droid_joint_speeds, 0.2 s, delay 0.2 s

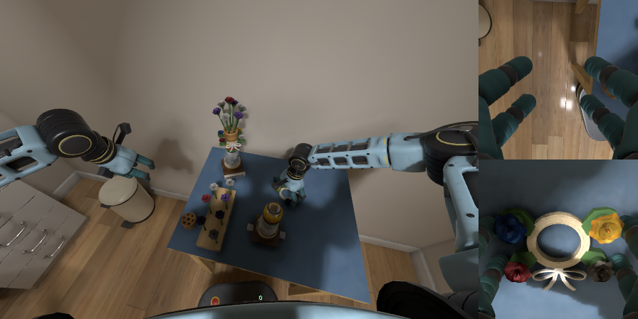R joints 89 42 -127 94 -94 53 -151, 456 -221 16, 0 0 -100, 91 42 0, 93, tips 18 -56 132, 19 54 132, -19 55 131, -19 -54 131. L joints 92 76 -94 125 79 -73 125, 453 267 222, 29 -8 -95, -27 -96 0, 41, tips 19 29 132, 19 -29 131, -19 -28 131, -19 28 131. Torso joints 754. Base. Camera 130 -5 649, 63 -5 -78, -7 -100 0

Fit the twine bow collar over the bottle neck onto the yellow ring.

[0.00, 0.00, 0.00, 0.00, 0.00, 0.00, 0.00, 0.21, 0.000, -0.006, 0.002, 0.000, -0.020, 0.007, 0.000, -0.031, 0.005, 0.000, 0.033, 0.004, 0.00, 0.00, 0.00, 0.00, 0.00, 0.00, 0.00, 0.64, 0.000, 0.000, 0.000, 0.000, 0.000, 0.000, 0.000, 0.000, 0.000, 0.000, 0.000, 0.000, 0.000, 0.000, 0.000, 0.00]
